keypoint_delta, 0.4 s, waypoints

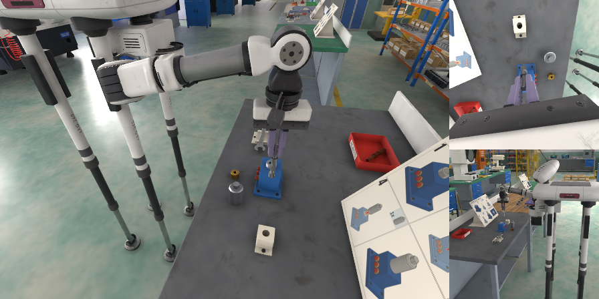R 109 324 410, 0 100 -1, -99 0 11, 9. Base. Camera 520, -2 61 79, 100 3 0

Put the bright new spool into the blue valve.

R516505575492499506509499500 B500500500
